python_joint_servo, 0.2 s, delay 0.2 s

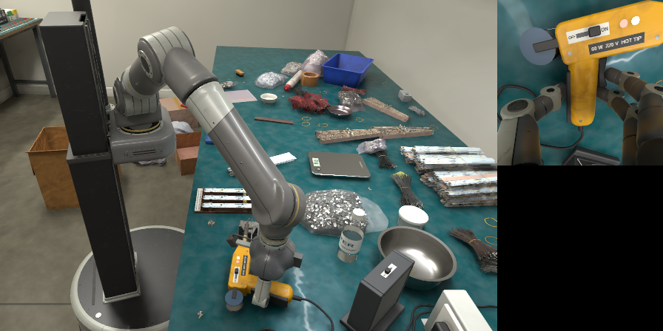R joints 80 52 15 76 -29 67 -133, 287 -607 35, 3 8 -100, 63 77 8, 39, tips 0 -30 176, 30 45 178, 0 33 178, -30 96 176. Torso joints 673. Base. Camera 40 -1093 727, 30 79 -54, 95 -32 5
arm.servo_j([1.398, 0.916, 0.263, 1.322, -0.499, 1.161, -2.324])
arm.gripper.move(0.039)
arm.move_thumb(0.000, -0.030, 0.176)
arm.move_index(0.030, 0.045, 0.178)
arm.move_middle(0.000, 0.033, 0.178)
arm.move_ring(-0.030, 0.096, 0.176)
torso.move(0.673)
base.move(0.000, 0.000, 0.000)

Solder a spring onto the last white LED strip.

arm.servo_j([1.351, 0.733, 0.256, 1.487, -0.521, 1.107, -2.255])
arm.gripper.move(0.025)
arm.move_thumb(0.000, -0.008, 0.168)
arm.move_index(0.030, 0.034, 0.176)
arm.move_middle(0.000, 0.009, 0.171)
arm.move_ring(-0.030, 0.095, 0.176)
